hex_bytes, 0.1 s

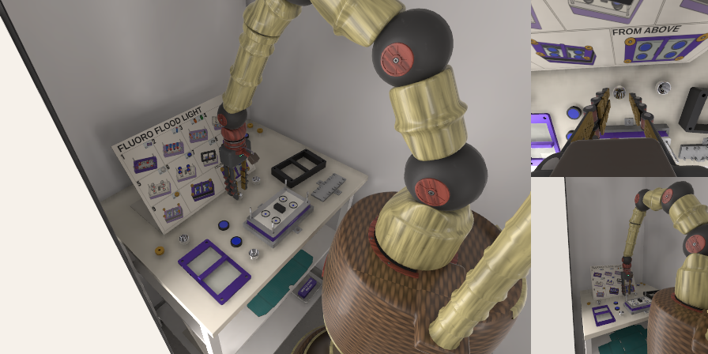R -90 723 775, 1 100 0, 66 0 75, 40. Base. Camera 775, 0 66 75, 100 0 0

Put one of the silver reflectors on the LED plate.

81280184D800800800B31800800800
